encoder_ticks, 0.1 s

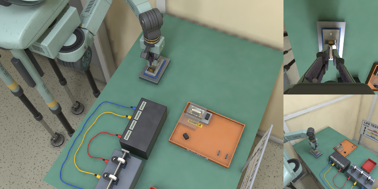R joints -95 105 64 130 62 99 51, 514 142 79, 0 0 -100, 100 -1 0, 9. Torso joints 576. Base. Camera 870 -547 1118, -27 43 -86, 90 43 -7
962,3242,2781,3526,2751,3174,2624,9,576,0,0,2048

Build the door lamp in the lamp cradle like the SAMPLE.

962,3240,2785,3530,2755,3171,2622,8,576,0,0,2048
